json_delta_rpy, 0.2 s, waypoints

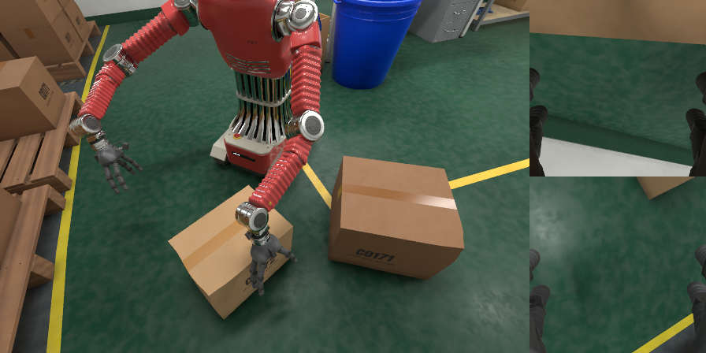R 733 -231 367, 11 43 -89, 79 51 34, 126, tips 18 -74 147, 18 74 147, -18 74 147, -18 -74 147. L 769 436 287, 19 39 -90, -94 34 -5, 126, tips 18 74 147, 18 -74 147, -18 -74 147, -18 74 147. Camera 1006 562 1092, -55 -33 -77, -47 88 -4

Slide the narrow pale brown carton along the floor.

{"right": {"position": {"x": 0.4, "y": -2.3, "z": -0.8}, "rotation": {"roll": 0.1, "pitch": 0.0, "yaw": -0.4}}, "left": {"position": {"x": -0.2, "y": -3.4, "z": 0.1}, "rotation": {"roll": 0.6, "pitch": 2.7, "yaw": -0.5}}}
